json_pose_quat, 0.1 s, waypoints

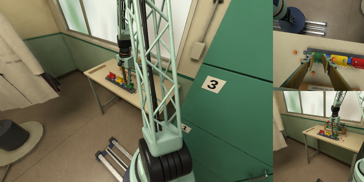R 555 -391 102, 1 -1 -100, 100 0 1, 36. Base. Camera 32 144 665, 45 -58 -68, -79 -61 0
{"arm": {"position": [0.555, -0.391, 0.102], "rotation": [0.004, 0.708, 0.707, 0.000], "gripper": 0.036}, "base": [0.000, 0.000, 0.000]}

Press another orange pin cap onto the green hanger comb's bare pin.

{"arm": {"position": [0.455, -0.393, 0.102], "rotation": [-0.001, 0.711, 0.703, 0.000]}, "base": [-0.001, 0.000, 0.000]}
